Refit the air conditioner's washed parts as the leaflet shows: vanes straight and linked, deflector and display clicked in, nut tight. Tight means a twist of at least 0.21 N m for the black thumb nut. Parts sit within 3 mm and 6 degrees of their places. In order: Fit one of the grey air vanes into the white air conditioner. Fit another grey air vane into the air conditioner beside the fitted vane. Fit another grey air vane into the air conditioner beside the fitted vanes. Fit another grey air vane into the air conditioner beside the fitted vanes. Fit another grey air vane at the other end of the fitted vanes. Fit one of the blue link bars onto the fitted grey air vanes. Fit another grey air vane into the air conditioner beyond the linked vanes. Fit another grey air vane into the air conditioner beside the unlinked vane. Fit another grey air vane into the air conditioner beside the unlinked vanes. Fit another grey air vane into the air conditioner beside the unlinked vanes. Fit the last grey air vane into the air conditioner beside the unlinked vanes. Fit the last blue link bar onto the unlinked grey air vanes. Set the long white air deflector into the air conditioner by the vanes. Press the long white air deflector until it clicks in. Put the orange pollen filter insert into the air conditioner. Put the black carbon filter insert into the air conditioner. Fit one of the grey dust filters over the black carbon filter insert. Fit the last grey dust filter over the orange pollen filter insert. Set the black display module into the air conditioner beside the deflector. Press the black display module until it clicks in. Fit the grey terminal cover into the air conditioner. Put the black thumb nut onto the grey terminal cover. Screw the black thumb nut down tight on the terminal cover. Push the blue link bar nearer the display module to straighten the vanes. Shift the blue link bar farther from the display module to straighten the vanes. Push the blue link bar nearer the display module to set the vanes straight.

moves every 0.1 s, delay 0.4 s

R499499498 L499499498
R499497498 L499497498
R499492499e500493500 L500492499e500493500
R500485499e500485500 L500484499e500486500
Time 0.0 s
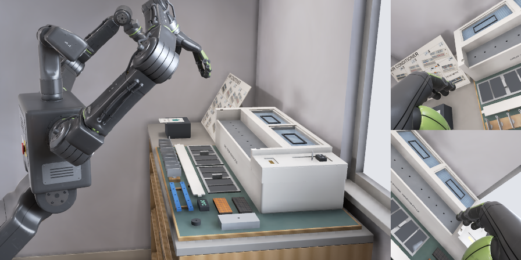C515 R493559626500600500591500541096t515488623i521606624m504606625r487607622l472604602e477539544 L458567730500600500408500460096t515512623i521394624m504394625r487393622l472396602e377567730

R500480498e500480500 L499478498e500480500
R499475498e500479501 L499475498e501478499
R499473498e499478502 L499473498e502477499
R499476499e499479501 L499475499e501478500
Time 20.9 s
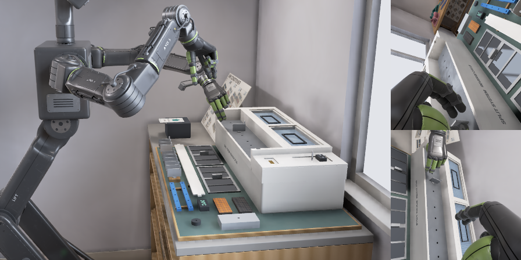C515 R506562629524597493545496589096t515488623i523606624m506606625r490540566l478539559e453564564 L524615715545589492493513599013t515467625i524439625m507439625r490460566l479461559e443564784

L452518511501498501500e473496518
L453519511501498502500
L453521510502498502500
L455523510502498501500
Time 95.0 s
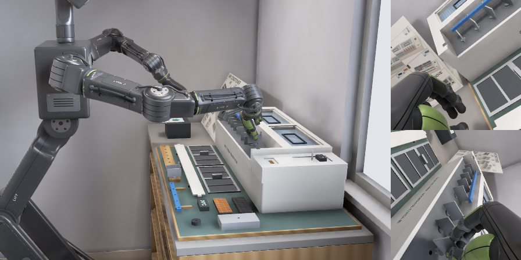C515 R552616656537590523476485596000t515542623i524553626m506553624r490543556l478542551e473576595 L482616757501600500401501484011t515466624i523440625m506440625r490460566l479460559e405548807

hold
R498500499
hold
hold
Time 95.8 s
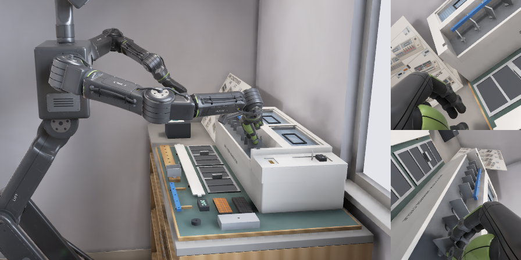C515 R552620655536591522477485596000t515542623i524553626m506553624r490543556l478542551e473577596 L482616757501600500401501484011t515466624i523440625m506440625r490460566l479460559e405548807

Rt500496500i500505500m499505500
R499498500t500494500i499507499m500506500r500500503l501498504
R499489500m500504500r500499503l500499503
R497480500t500496501i499503500r500498507l501498506
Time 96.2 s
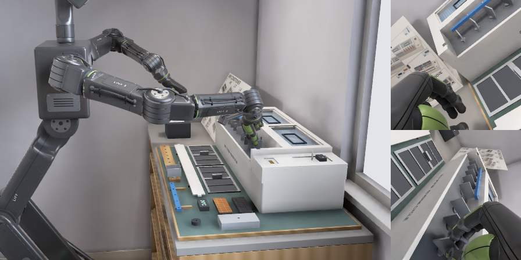C515 R552621655536591522477485596000t516541624i525553626m506554625r490543556l478542551e473578596 L482616757501600500401501484011t515466624i523440625m506440625r490460566l479460559e405548807

R485479502499500500500r500499504l500499503
R470483504l500500503
R458494506499501500500i500499500r500500502l500500502e481498464
R451504507500502500500l501499502
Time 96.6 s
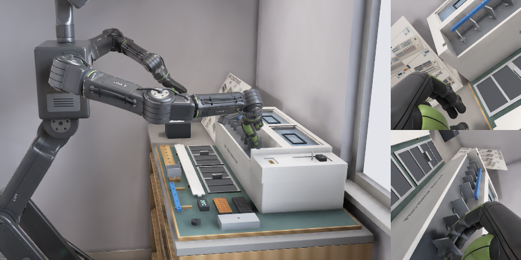C515 R552620656536591522477485596011t515534624i524561625m506560625r490542558l478540553e473577596 L482616757501600500401501484011t515466624i523440625m506440625r490460566l479460559e405548807

R449511508500502500500r500500502l501500501
R450513508r500500502l501500501
R451514508499501500500
R451516508499501500500
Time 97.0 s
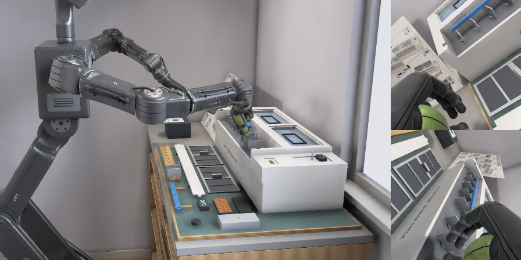C515 R541613657536591520478487597014t515532625i523561625m506561625r490541563l478540558e468575584 L482616757501600500401501484011t515466624i523440625m506440625r490460566l479460559e405548807

R453516509500501500500e485499484
R452518508500501500500
R453519508499501500500
R454521508499501500500
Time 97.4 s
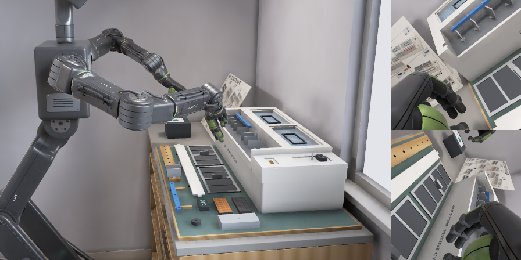C515 R519619660537591518481489598013t515532625i523561625m506561625r490541565l479539559e459577572 L482616757501600500401501484011t515466624i523440625m506440625r490460566l479460559e405548807

R456523507499502500500
R459524507
R470522505500501500500
R482518503
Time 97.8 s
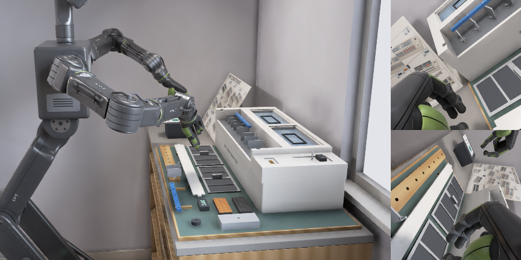C515 R499627664538591516483490598013t515532625i523561625m506561625r490541565l479539559e453577566 L482616757501600500401501484011t515466624i523440625m506440625r490460566l479460559e405548807

R492510501
hold
hold
hold
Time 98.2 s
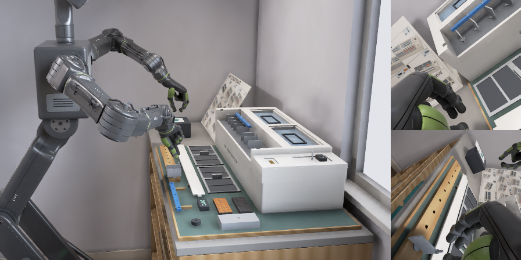C515 R482638666539591515485491598013t515532625i523561625m506561625r490541565l479539559e448583564 L482616757501600500401501484011t515466624i523440625m506440625r490460566l479460559e405548807

hold
R499506499499500499500
R498513499t500506500i500495500m500496500
R498516499
R499515499t500506500i500494500m500496500
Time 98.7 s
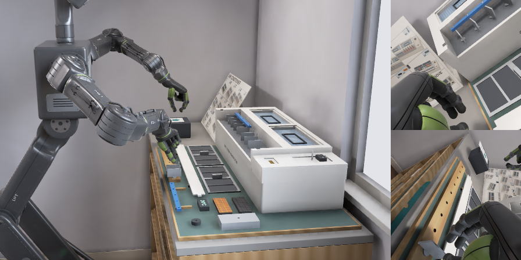C515 R480640667539591514485491598013t515532625i523561625m506561625r490541565l479539559e448585564 L482616757501600500401501484011t515466624i523440625m506440625r490460566l479460559e405548807

R499509499t500505500i500494500m500496500
R499502500t500505500i500494500m500496501
Rt500501499i500499499m500495500
R500497499t502519493i498491496m500493496r500500499l500500499
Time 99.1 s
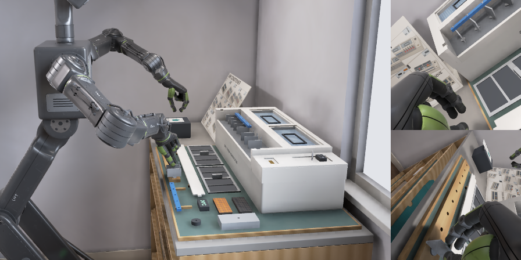C515 R480645666539591514485492599006t515536625i524557626m506558625r490541565l479539559e447587565 L482616757501600500401501484011t515466624i523440625m506440625r490460566l479460559e405548807

R500489499t505536481i495483491m499486490r500500497l500500497
R501478499t507547469i494476487m498481486
R510468496500499500500t507544471i492478488r500500497l501501497
R521462493t507544471m496478486r500500497l501501498
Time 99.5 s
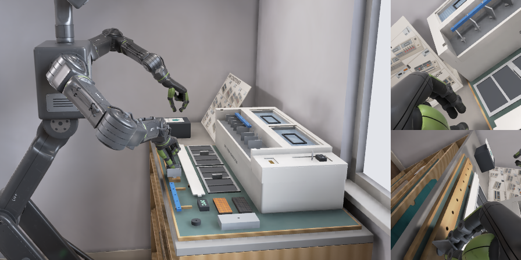C515 R480647667539591514485492599000t515539625i524553626m506554626r490541565l479539559e447588565 L482616757501600500401501484011t515466624i523440625m506440625r490460566l479460559e405548807

R532463489501499501500i493477487l501501498
R539468486502499501500r500501497l500500498
R543473485502498500500
R545477484501498500500t509543471r500501497l500500498
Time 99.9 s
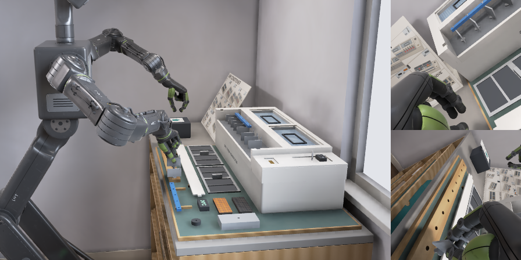C515 R481641666539591514485492599000t515542624i525552625m507555625r490541563l479539557e448584564 L482616757501600500401501484011t515466624i523440625m506440625r490460566l479460559e405548807

R547480484
R548482484501499501500
R548485484501498501500r500501498l500501499e517498516
R549486483e519498519
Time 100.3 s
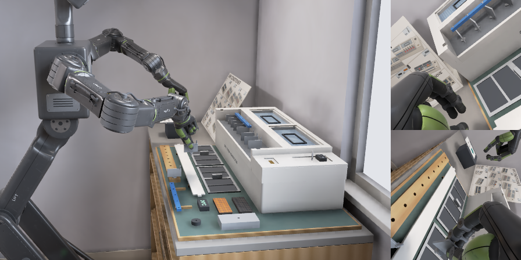C515 R499625660538591516483490598000t514542624i524552625m507555625r490541559l479540554e451576563 L482616757501600500401501484011t515466624i523440625m506440625r490460566l479460559e405548807

R549488483501499499500e522498523
R548491483501499500500
R548494483500499500500
R545497484500499500500
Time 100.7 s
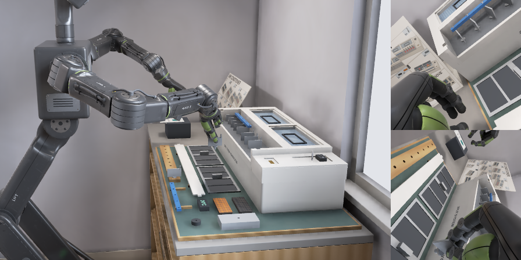C515 R520618654537591519480488597000t515542624i524552625m507555625r490542557l478541552e457575569 L482616757501600500401501484011t515466624i523440625m506440625r490460566l479460559e405548807

R536503487
R524508491500500499500
R512507494
hold
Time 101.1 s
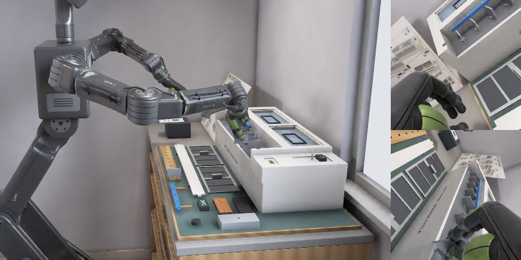C515 R542614647536591521478486597000t515542624i524552625m507555625r490543556l478541551e466574580 L482616757501600500401501484011t515466624i523440625m506440625r490460566l479460559e405548807

hold
hold
R499499499499502500500
R499498500500505500500
